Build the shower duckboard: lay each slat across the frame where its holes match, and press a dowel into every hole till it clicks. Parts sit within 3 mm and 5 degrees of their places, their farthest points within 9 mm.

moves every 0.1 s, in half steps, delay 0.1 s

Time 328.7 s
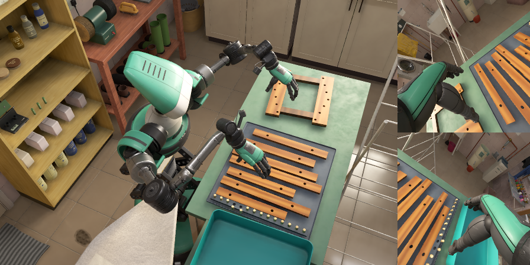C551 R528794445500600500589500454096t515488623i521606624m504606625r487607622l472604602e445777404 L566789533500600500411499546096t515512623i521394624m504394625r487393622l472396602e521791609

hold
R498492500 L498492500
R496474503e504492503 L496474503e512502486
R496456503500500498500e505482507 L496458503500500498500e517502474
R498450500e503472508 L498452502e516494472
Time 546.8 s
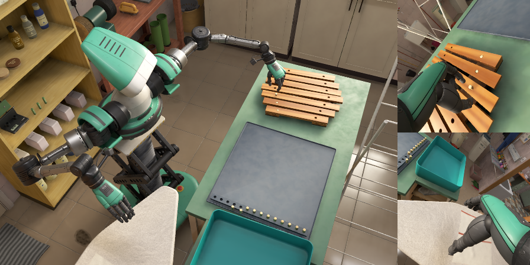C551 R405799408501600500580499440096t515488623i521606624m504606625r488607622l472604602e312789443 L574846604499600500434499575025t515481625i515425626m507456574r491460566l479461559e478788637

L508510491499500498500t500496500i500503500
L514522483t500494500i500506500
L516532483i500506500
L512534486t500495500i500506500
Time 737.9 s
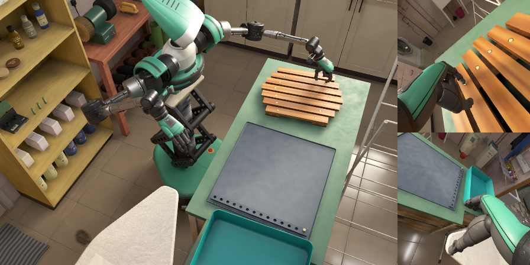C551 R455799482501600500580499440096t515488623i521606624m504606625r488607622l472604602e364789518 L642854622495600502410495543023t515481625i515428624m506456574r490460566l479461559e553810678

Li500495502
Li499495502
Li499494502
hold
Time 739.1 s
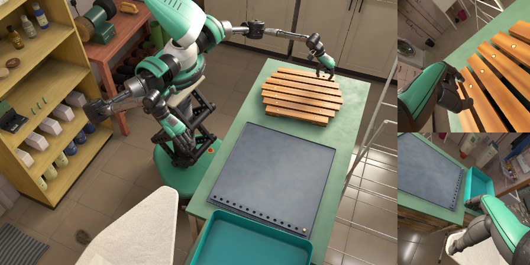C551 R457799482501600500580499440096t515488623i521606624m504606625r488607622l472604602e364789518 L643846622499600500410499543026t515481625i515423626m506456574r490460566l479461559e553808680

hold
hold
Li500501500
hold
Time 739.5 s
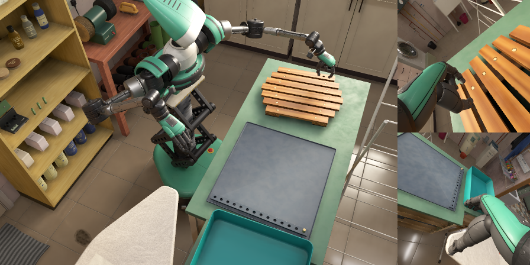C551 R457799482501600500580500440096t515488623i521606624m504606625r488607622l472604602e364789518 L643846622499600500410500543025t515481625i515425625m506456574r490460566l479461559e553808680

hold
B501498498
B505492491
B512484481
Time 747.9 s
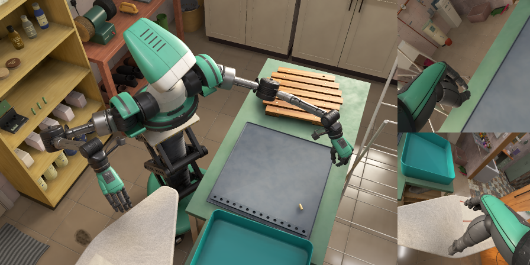C551 R415799422501600500562500422096t515488623i521606624m504606625r488607622l472604602e334789480 L632845494500600500437500578000t516463624i516446625m507456572r490460564l479461558e558808572

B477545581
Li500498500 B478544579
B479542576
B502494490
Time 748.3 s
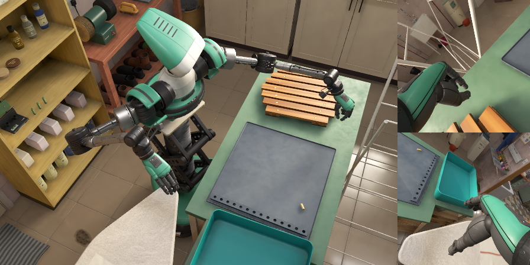C551 R454799440500600500579500439096t515488623i521606624m504606625r488607622l472604602e361789477 L648845560500600500421500561000t515463625i516444625m507456574r490460566l479461560e558808618

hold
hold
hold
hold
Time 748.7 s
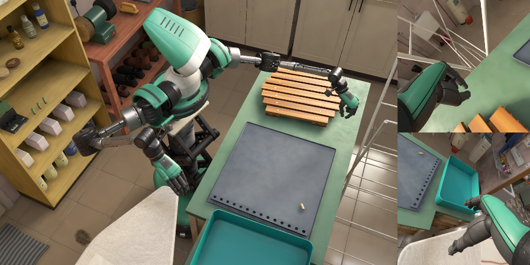C551 R449803425498600503575503434096t515488623i521606624m504606625r488607622l472604602e355789476 L650849533498600502426497567000t515463625i516443625m507456574r490460566l479461560e561808603

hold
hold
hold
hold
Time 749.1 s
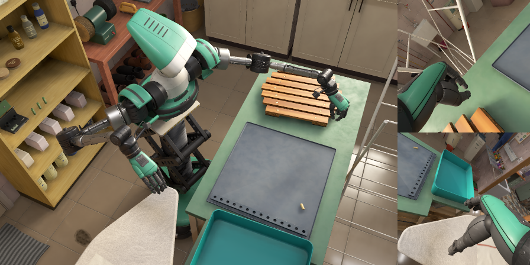C551 R435797437502600498574497432096t515488623i521606624m504606625r488607622l472604602e350789479 L640842541501600499426502567000t515463625i516443625m507456574r490460566l479461560e558808604

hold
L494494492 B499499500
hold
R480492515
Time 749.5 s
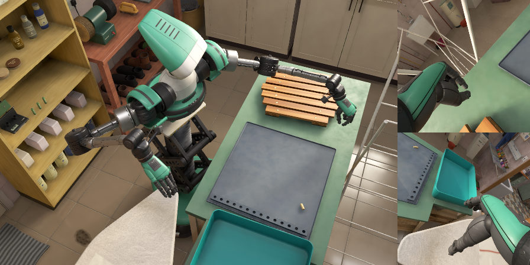C551 R440799434500600500574500432096t515488623i521606624m504606625r488607622l472604602e352789479 L644845538500600500426499568000t515463625i516443625m507456574r490460566l479461560e559808604

hold
hold
hold
B501495498
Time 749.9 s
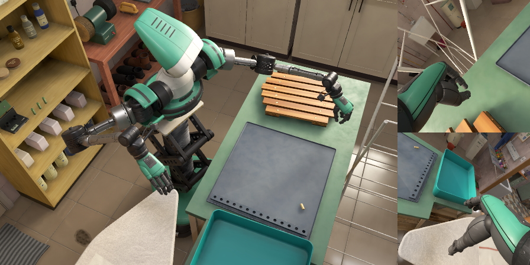C551 R441799434500600500574500433096t515488623i521606624m504606625r488607622l472604602e351789479 L644846539499600500426499567000t515463625i516443625m507456574r490460566l479461560e559808605

B500485495
B499473492
B499462490
B499454487
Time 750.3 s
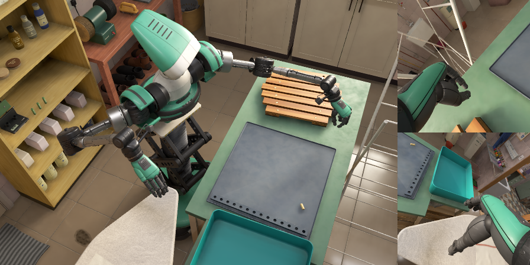C551 R431798428500600499572499431096t515488623i521606624m504606625r488607622l472604602e342789474 L636846529500600500428500569000t515463625i516443625m507456574r490460566l479461560e553808595

B499449486
B498447485
L500498504 B498447485
B498450485
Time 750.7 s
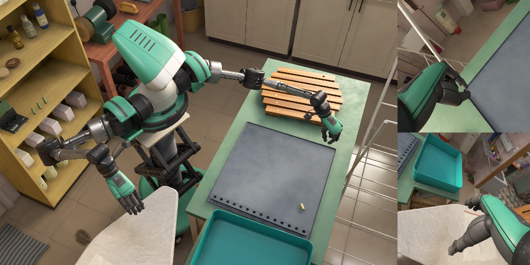C551 R408799412501600500569500428096t515488623i521606624m504606625r488607622l472604602e323789463 L618845504500600500431500572000t515463625i516443625m507456574r490460566l479461560e538808575

L501500502 B499456487
B499464490
B500474493
B500486496
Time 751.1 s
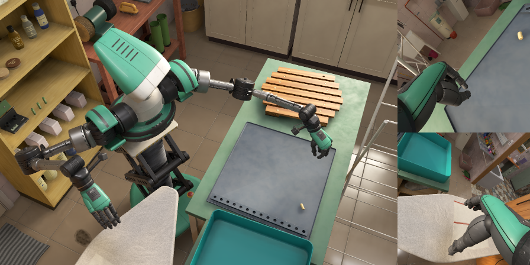C551 R392799401501600500567500426096t515488623i521606624m504606625r488607622l472604602e309789455 L605845487500600501433500574000t515463625i516443625m507456574r490460566l479461560e527808560

hold
hold
hold
hold
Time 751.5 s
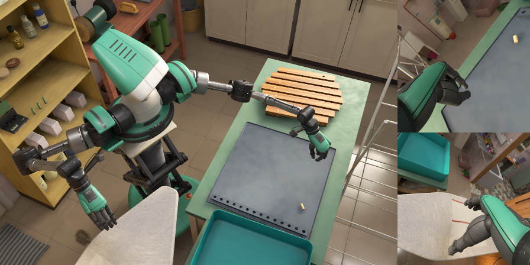C551 R392799402500600500567499426096t515488623i521606624m504606625r488607622l472604602e308789455 L605846487500600500433500574000t515463625i516443625m507456574r490460566l479461560e527808559

hold
L493498490498496501500t499503500i499497500
L491502484494490501500t500508500i499493500
L489504474488482504500
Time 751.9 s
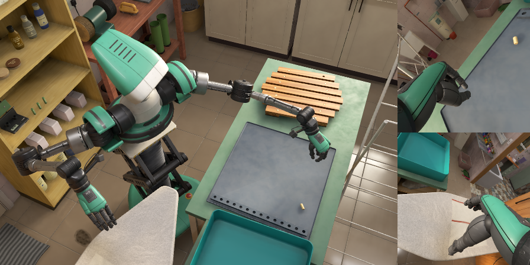C551 R391799401501600500567499426096t515488623i521606624m504606625r488607622l472604602e308789455 L604845485499600498431501572002t515466625i516440625m507456574r490460566l479461560e526809559

L485506467485476506500
L477506458482472505500
L474504452482470505500
L474504452482470505500
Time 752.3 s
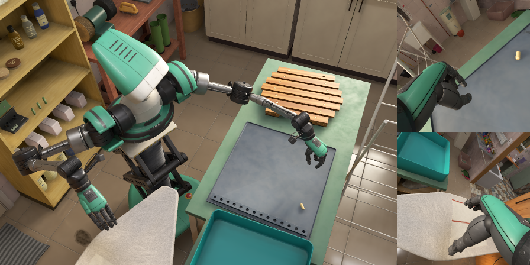C551 R392799402501600500567500426096t515488623i521606624m504606625r488607622l472604602e308789455 L599847476497599486418506557009t515470625i515437625m507456574r490460566l479461560e525812559

L474506452482470505500
L474508452480468506500
L476506451480468506500
L476506451481468508500
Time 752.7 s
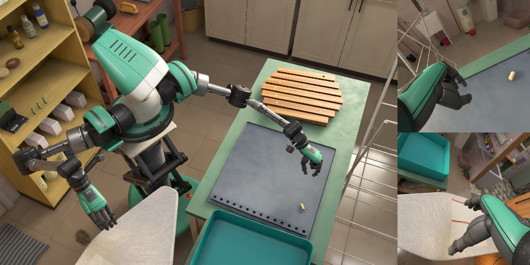C551 R392799402501600500567499426096t515488623i521606624m504606625r488607622l472604602e308789455 L594848465498596472407509536009t515470625i515436625m507456574r490460566l479461560e524816557

L474506452481470508500
L473508453480470506500
L474508452482468505500
L474506452482468505500e489514467
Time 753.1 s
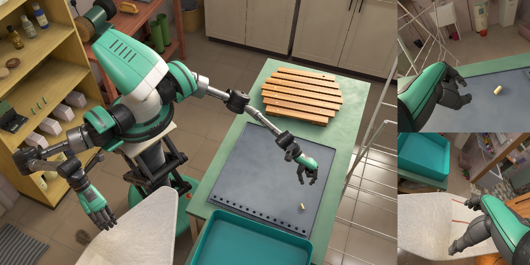C551 R392799402501600500567499426096t515488623i521606624m504606625r488607622l472604602e308789455 L589849455502591459401508513009t515470625i515436625m507456574r490460566l479461560e521821551

L474506451480468506500e487512464
L474506451480470506500
L473508453482470505500
L476512459485472506500
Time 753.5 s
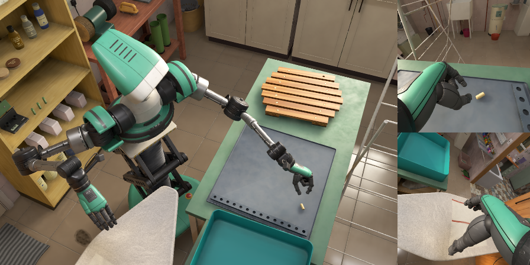C551 R392799402501600500567499426096t515488623i521606624m504606625r488607622l472604602e308789455 L584851444509585448401504490009t515470625i515436625m507456574r490460566l479461560e518823543

L480514463487476505500
L487518475490484503500
L493524488
L498518496498498501500
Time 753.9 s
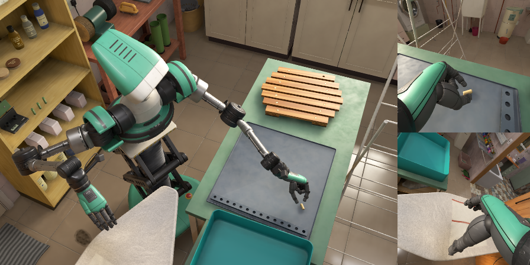C551 R392799402501600500567500426096t515488623i521606624m504606625r488607622l472604602e308789455 L581854438513582444403500477009t515470625i515436625m507456574r490460566l479461560e514826537

hold
hold
hold
L508510502499500503500
L516522505498502505500
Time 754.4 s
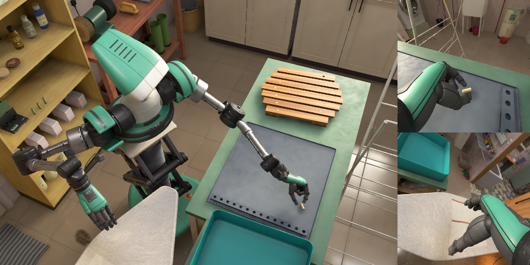C551 R392799402501600500567499426096t515488623i521606624m504606625r488607622l472604602e308789455 L582856438513581443403500477009t515470625i515436625m507456574r490460566l479461560e514826537

L514524506498502505500
L509520504
L504518503
L500514500
